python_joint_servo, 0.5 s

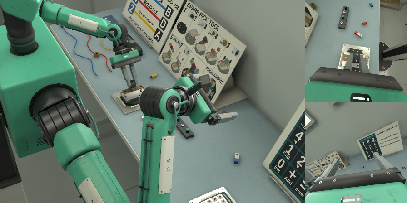R joints 11 65 45 138 80 -87 -135, 435 -424 1360, 90 18 -40, 4 -94 -34, 110. L joints 51 66 -68 118 -81 56 -51, 467 210 967, -1 -62 -78, -100 1 0, 19. Torso joints 725. Base. Camera -122 -1189 2125, 33 69 -64, 89 -45 -2
right.servo_j([0.197, 1.136, 0.779, 2.401, 1.402, -1.523, -2.357])
right.gripper.move(0.110)
left.servo_j([0.885, 1.152, -1.194, 2.053, -1.418, 0.985, -0.895])
left.gripper.move(0.019)
torso.move(0.725)
base.move(0.000, 0.000, 0.000)

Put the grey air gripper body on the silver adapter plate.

left.servo_j([0.883, 1.151, -1.195, 2.049, -1.416, 0.985, -0.901])
left.gripper.move(0.000)
